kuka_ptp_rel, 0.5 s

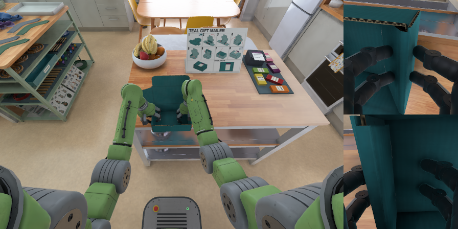R joints -12 17 28 60 132 132 53, 566 -85 18, 0 1 -100, -2 100 1, 49, tips 18 -33 146, 18 32 147, -18 32 147, -18 -33 146. L joints -5 -11 66 52 54 -119 -39, 544 101 60, 16 -25 -95, -3 96 -26, 22, tips 19 21 145, 18 -17 144, -18 -15 143, -18 19 144. Torso joints 792. Base. Head 0 55. Camera 100 3 728, 58 0 -82, 0 -100 0

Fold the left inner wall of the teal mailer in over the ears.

R: PTP_REL {A1 -0.19, A2 -0.27, A3 0.22, A4 0.23, A5 -0.24, A6 0.22, A7 0.01}
R: GRIP(58.3)
L: PTP_REL {A1 -7.09, A2 4.38, A3 -4.10, A4 -2.98, A5 -15.35, A6 0.06, A7 4.20}
L: GRIP(8.9)
L: SET_thumb({thumb_x 0.0, thumb_y -9.6, thumb_z -2.6})
L: SET_index({index_x 0.0, index_y 17.5, index_z -3.5})
L: SET_middle({middle_x 0.0, middle_y 15.2, middle_z -2.9})
L: SET_ring({ring_x 0.0, ring_y -12.8, ring_z -2.5})
SET_base({forward 0.0, left -0.3, turn_left -0.09})
